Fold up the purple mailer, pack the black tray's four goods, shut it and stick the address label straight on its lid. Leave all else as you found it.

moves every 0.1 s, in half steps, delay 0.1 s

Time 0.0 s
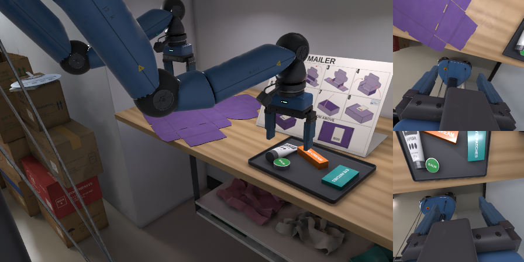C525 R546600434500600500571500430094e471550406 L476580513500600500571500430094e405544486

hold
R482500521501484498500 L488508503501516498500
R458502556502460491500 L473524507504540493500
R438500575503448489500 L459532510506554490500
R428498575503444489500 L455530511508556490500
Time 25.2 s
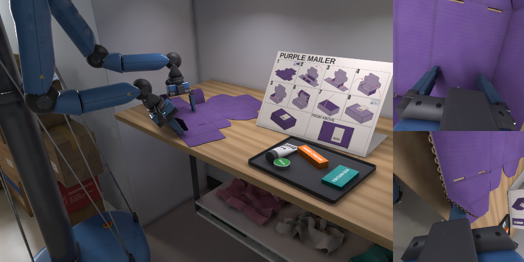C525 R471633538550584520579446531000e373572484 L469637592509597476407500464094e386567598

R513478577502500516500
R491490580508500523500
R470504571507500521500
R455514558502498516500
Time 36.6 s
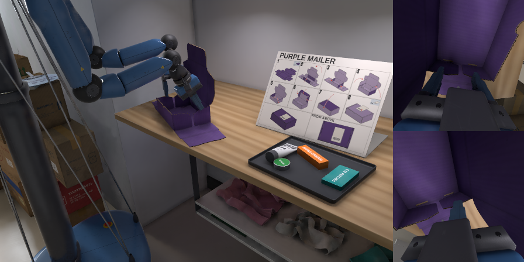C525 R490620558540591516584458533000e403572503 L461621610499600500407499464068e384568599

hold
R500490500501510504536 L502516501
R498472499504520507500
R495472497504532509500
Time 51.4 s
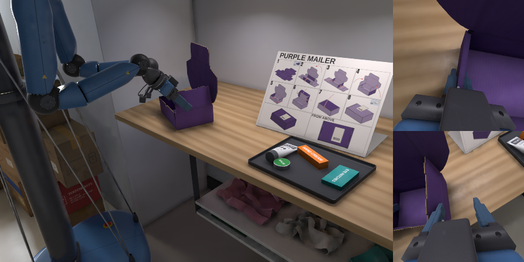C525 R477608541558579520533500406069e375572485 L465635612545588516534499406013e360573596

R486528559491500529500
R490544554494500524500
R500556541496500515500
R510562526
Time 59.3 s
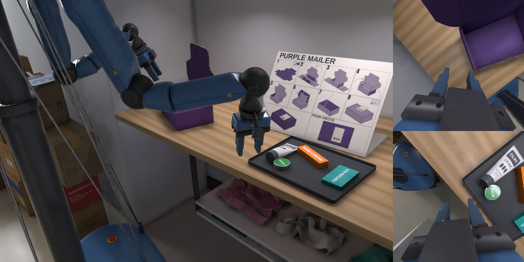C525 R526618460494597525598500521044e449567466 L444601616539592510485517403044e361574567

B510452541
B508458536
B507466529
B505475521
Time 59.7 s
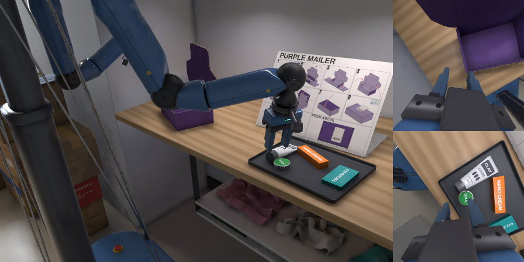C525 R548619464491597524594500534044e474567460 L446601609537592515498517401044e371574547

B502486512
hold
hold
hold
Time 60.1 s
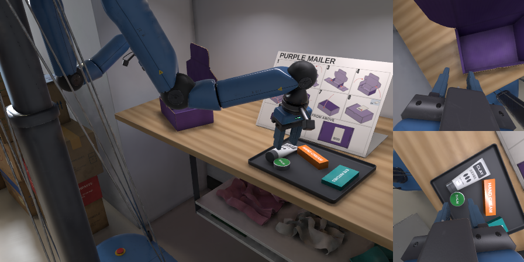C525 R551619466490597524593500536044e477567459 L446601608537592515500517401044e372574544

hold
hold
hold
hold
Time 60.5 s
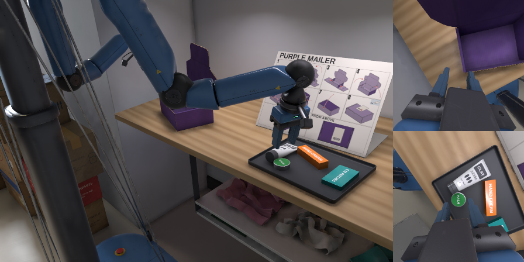C525 R551618466491597524593500536044e477567459 L446601608537592515500516401044e372574544

hold
hold
R496530501484500494520 L494500543500520500500
R494560499472500488500 L491500582500540500500
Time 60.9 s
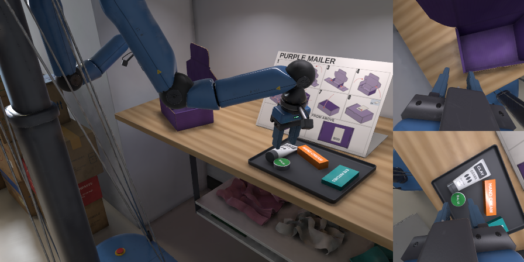C525 R551619466492597522594500535044e477567459 L445601609537592514497516401044e372574544

R494562501477500491500 L491500599500546500500
R499552502486502495500 L492500593500544500500
R500546500 L493500555500526500500
R498540499 L496498515
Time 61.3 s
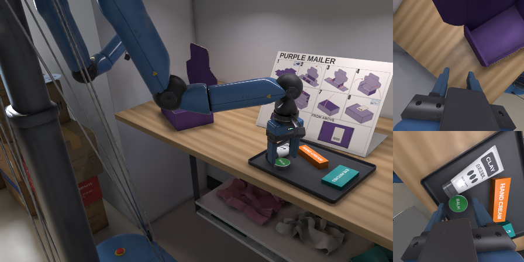C525 R550633466497600508594500535064e472569462 L443602630540592501465516408044e382571562

R499524496
R499506496
hold
hold
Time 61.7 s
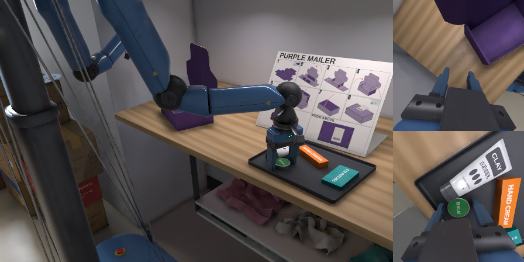C525 R550636466497600508594500535064e472569462 L443601629540592501465517408044e382571562

hold
L500500502500502500500
R500500500
R500500500
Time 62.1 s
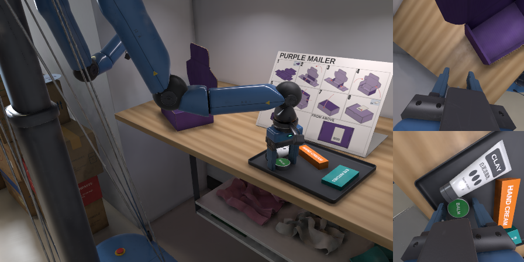C525 R550636466497600508594500535064e472569462 L443601630540592501464516408044e382571563

hold
R500498502
hold
hold
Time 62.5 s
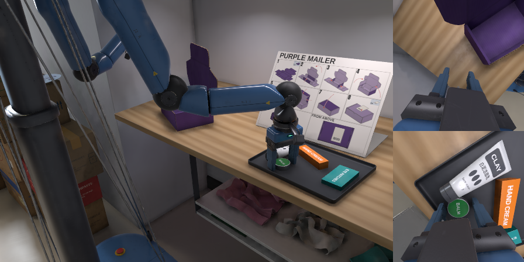C525 R550636466497600508594500535064e472569462 L443601630540592501464517408044e382571562

R500500500500500500478
hold
hold
hold
hold
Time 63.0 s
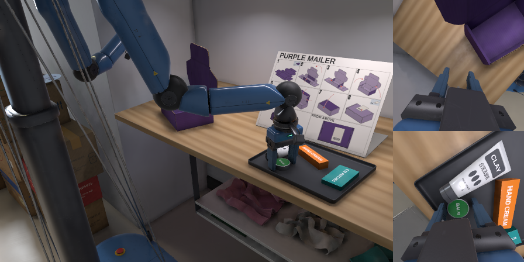C525 R550636466497600508594500535054e472569462 L443601630540592501464516408044e382571562

hold
hold
R498500500500500500492
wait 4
R500500498
hold
R500500498
hold
hold
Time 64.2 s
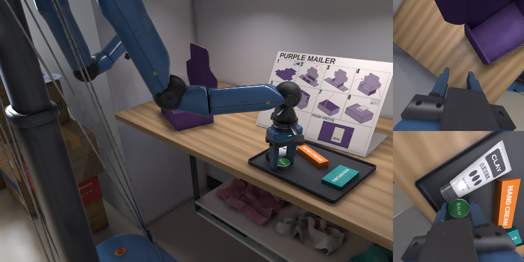C525 R550636466497600508594500535048e472569462 L443601630540592501464516408044e382571562

R500464500
R497428505
R485414522
R470416544500502502500
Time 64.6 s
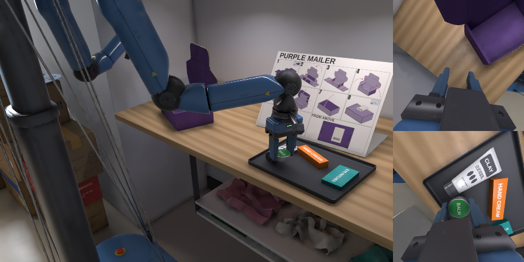C525 R549626467498600508594500535048e471569462 L443601630540592501464516408044e382571562

R453430567502512501500
R437450581504526501500
R429472587504540499500
R426488586506548499500
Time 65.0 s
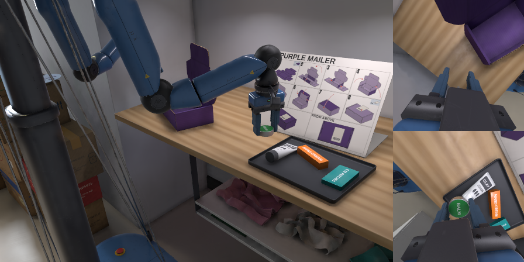C525 R538613482499600509598499521048e463572465 L443601630540592501464516408044e382571562

R426496584506552499500
R427498581506554499500
R429500581508554498500
R429500581508552500500
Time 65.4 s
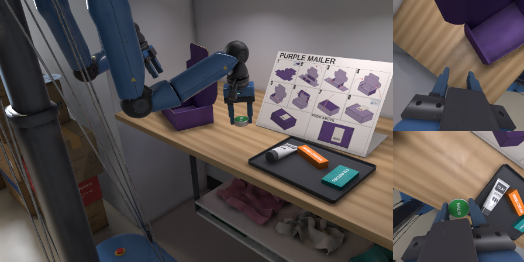C525 R522612500506599511598496481048e448574465 L443601630540592501464516408044e382571563

R427498581506552501500
R427498581506554499500
R429498581508554498500
R429500579508554498500
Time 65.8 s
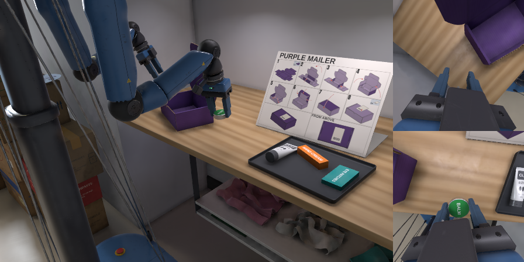C525 R504612520513598512579496439048e440574460 L443601630540592501464516408044e382571562

R427500581506552499500
R427500581506552501500
R431500589507550502500
R435504596503544503500
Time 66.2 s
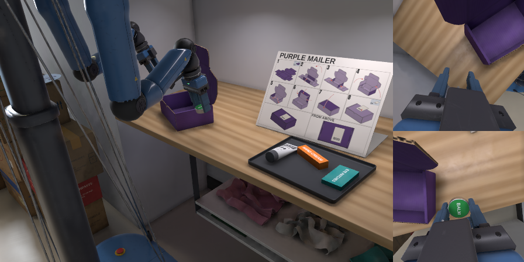C525 R490612536518598509554498416048e442574461 L443601630540592501464517408044e382571562

R447508603500532508500
R460510605497518513500
R470512606496506515500
R477512600496502515500
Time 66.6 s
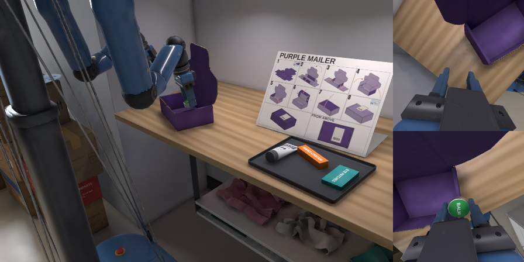C525 R480614558514599504535499407048e448572478 L443601630540592501464517408044e382571562

R488506561
R495500520 L500500498
hold
R500498498
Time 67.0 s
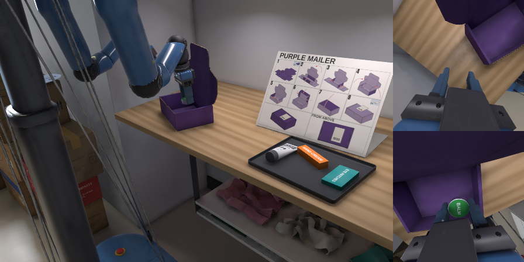C525 R478615569508600503535500406048e451569491 L443602630540592501464516408044e382571562

hold
hold
R501500504
R501500504
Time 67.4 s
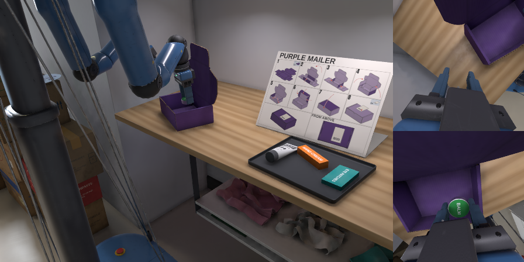C525 R478615569508600503535500406048e451569491 L443601629540592501464516408044e382571562

hold
hold
R503532497
R505566497
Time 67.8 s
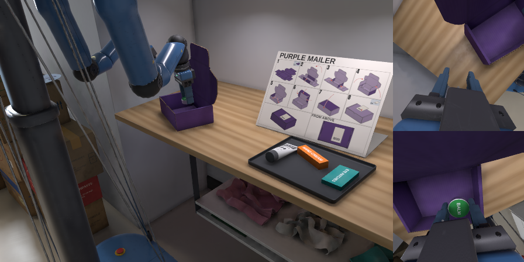C525 R478616570509600503535500406048e451569492 L443601629540592501464516408044e382571562

R506578499
R504576501
R502560500
R502540500
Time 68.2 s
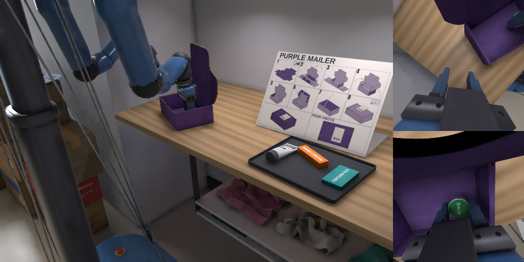C525 R479634569508600503535499406048e452569491 L443601630540592501464516408044e382571562

R502520500
hold
hold
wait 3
R498498499
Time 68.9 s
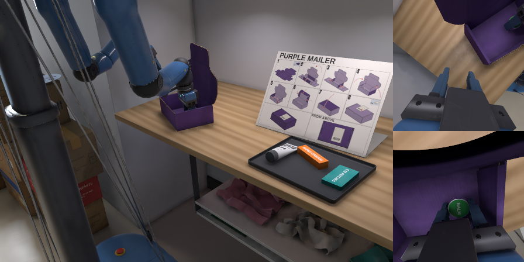C525 R479637569508600503535500406048e452569491 L443601630540592501464516408044e382571562

hold
hold
hold
R500498500500500500511
R500496500
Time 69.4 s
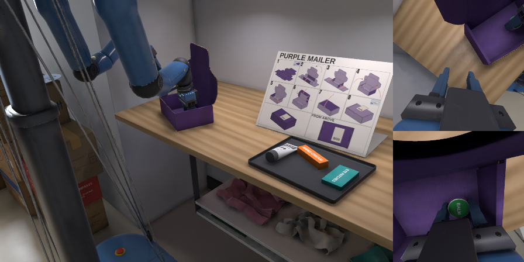C525 R479637569509600503535500406048e452569491 L443601630540592501464516408044e382571562

R500496500
R500488498
R495450497
R491410496
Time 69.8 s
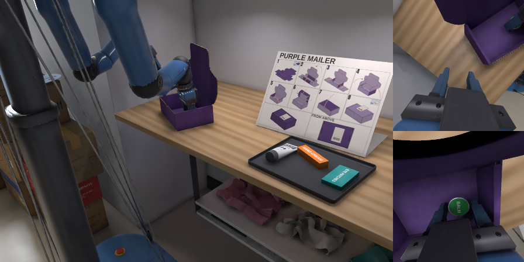C525 R479634569508600503535500406059e452569491 L443601630540592501464516408044e382571562

R491394490500498500500
R503400479
R537432448500494498500
R570470417501488496500
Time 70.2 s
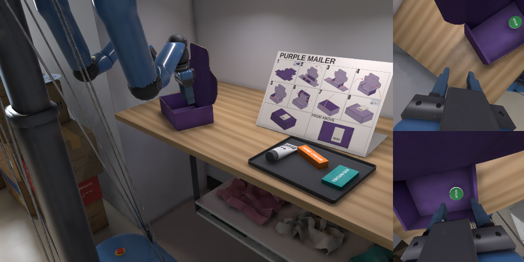C525 R481611563509599504537500407059e451570487 L443601630540592501464516408044e382571562

R587492403503486495500
R591498400503486495500
R591500400502486493500
R589502402502486493500
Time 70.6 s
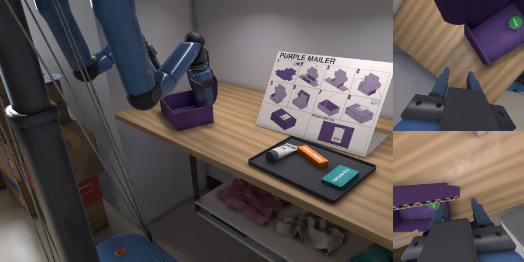C525 R498610544511599508546502411059e451572476 L443601629540592501464516408044e382571562

R587502403502486493500
R589502400502486491500
R591502400502486491500
R591502400502486493500
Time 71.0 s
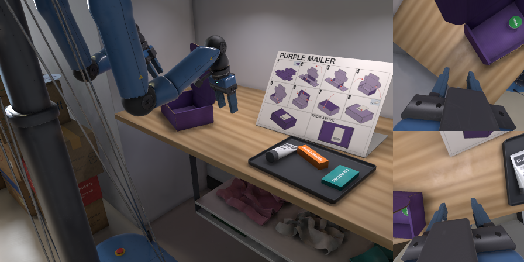C525 R518610523515598512556502417059e449573468 L443601630540592501464516408044e382571562

R591502400502486493500
R591502400502488493500
R587508403501488494500
R582516404501490494500
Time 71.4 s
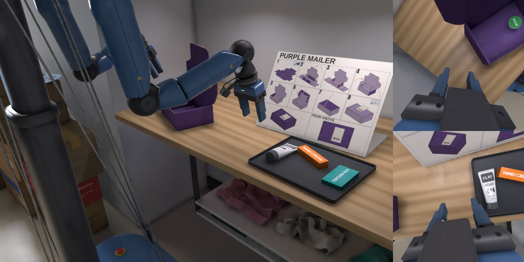C525 R540611498518597517565501424059e455573466 L443601629540592501464516408044e382571562

R574530408
R565536418
R539524449
hold
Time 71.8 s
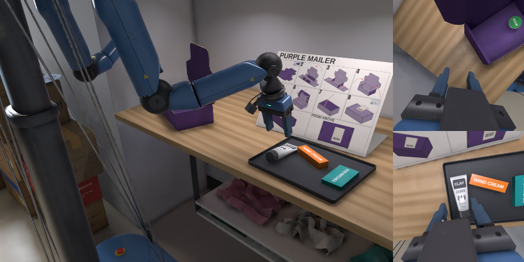C525 R553617483519597518567501425059e462572465 L443601629540592501464516408044e382571562

hold
hold
hold
R499532502
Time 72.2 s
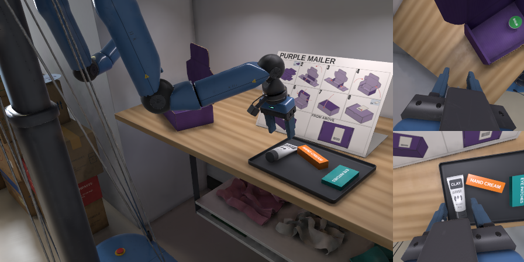C525 R553618482519597517567500425059e463571464 L443601630540592501464516408044e382571562

R499562502
R499564502
R499550502
R498544500
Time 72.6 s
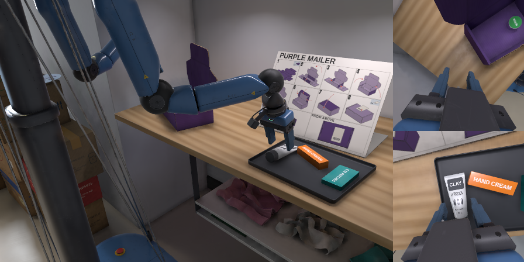C525 R553631483519597517567500425059e462572464 L443601629540592501464516408044e382571562

R498540499
R500522498
R500506500
hold
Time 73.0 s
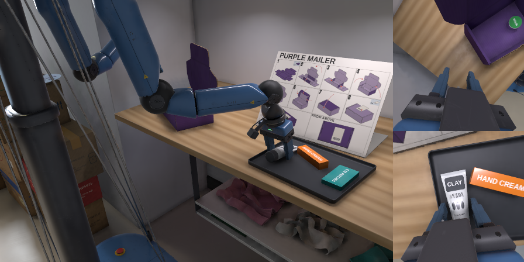C525 R553636483519597517567500425059e462572464 L443601629540592501464516408044e382571562

hold
R500498500500500500479
hold
hold
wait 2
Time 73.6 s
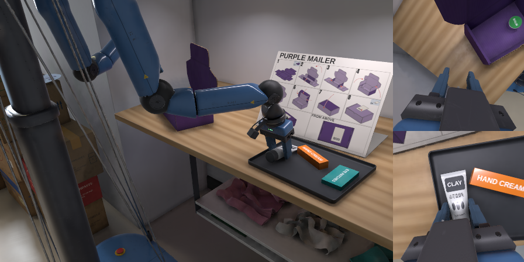C525 R553636483519597517567500425044e462572464 L443601630540592501464516408044e382571562

hold
hold
R500500500500500500490
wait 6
R500464500
R497428503
R482414521
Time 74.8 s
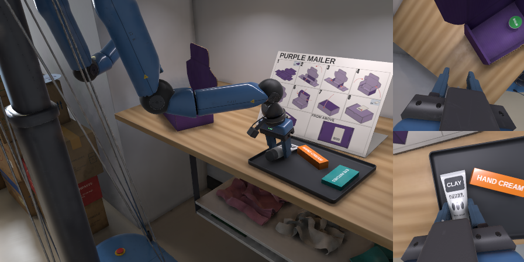C525 R553633483519597517567500425044e462572464 L443601629540592501464516408044e382571562

R467416541
R447432560500502500500
R429450571500506500500
R414472577500512502500
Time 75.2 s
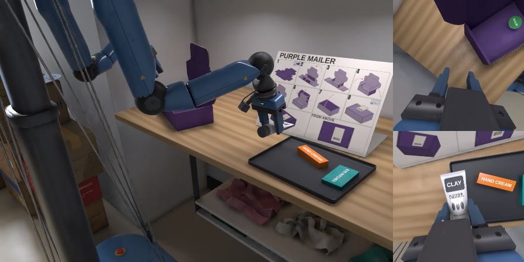C525 R546615491520597517566500425044e457573465 L443601629540592501464516408044e382571562

R404488579500514502500
R400496578500514500500
R400498578502516500500
R402498577502516501500
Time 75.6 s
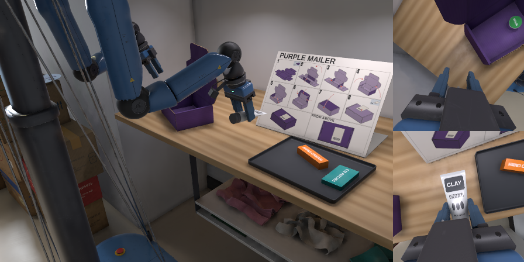C525 R526611508522597514558499418044e444574463 L443601630540592501464516408044e382571562

R402500577502516501500
R402500577500516502500
R402498577500514502500
R402500579502514501500
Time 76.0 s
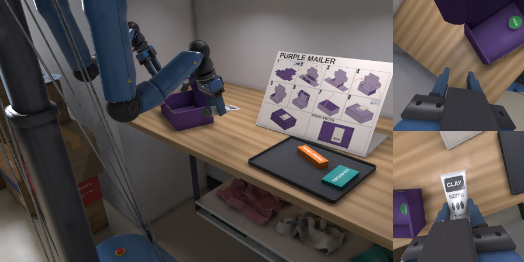C525 R504611525524597511547499412044e440574459 L443601629540592501464517408044e382571562

R405500583502514501500
R416502588500512502500
R430504595500508502500
R448506599500504502500
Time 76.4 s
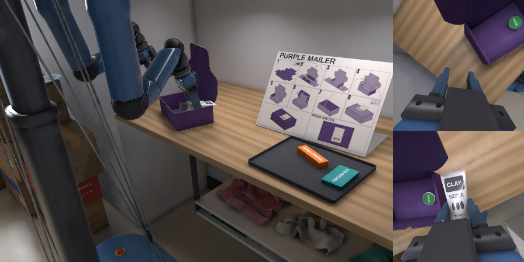C525 R482611546525596509537499407044e445574469 L443601629540592501464517408044e382571562

R461508604
R468508607
R470508606
R470508606
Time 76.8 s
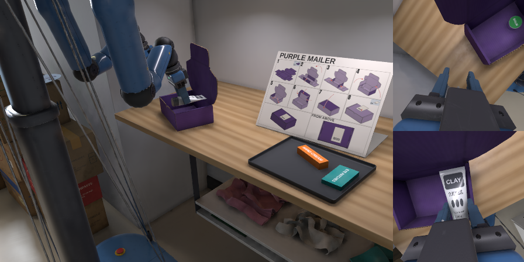C525 R475613566524597508536499407043e447571483 L443601630540592501464516408044e382571562

R472506597
R482502560
R495500520
hold
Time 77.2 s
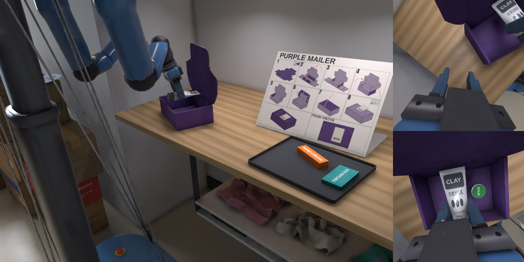C525 R469615585524597508536499407043e447565500 L443601630540592501464516408044e382571562

hold
hold
hold
R501532504500502500500
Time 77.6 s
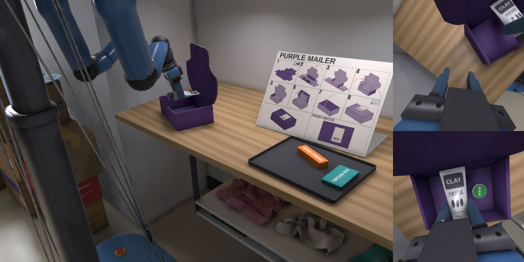C525 R469615585524597509536500407043e447565500 L443601629540592501464517408044e382571562

R504564507
R505578505
R504576501
R502562500
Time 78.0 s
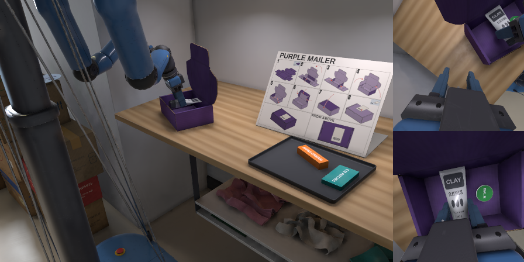C525 R470626586524597508535500406043e447565502 L443601630540592501464516408044e382571562

R502540500
R500520500
hold
hold
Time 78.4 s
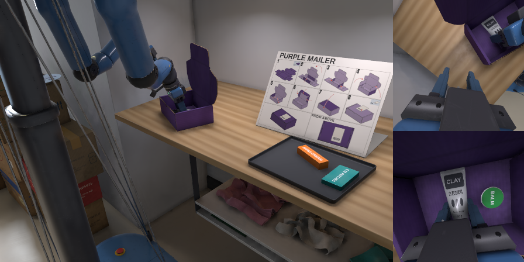C525 R471636586524597509535500406043e448564503 L443601630540592501464517408044e382571562

R500502498
R500502498500500500512
hold
R500500498
R500498500
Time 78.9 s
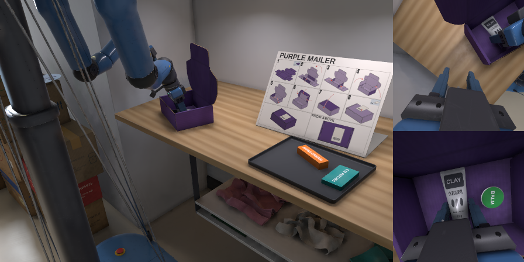C525 R470636586524597509535500406054e447564503 L443601630540592501464516408044e382571562

R500488500
R495450497
R490410494
R493394489500498500500
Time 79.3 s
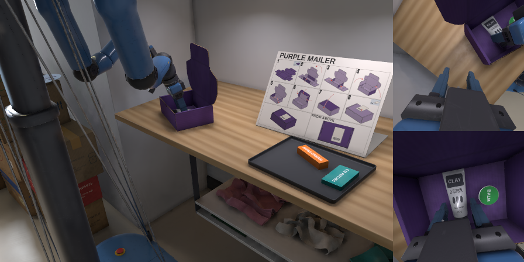C525 R470628586524597509535500406054e447565501 L443601630540592501464516408044e382571562

R504400481498492500500
R538434452498480500500
R571472421500468500500
R586492407500462500500
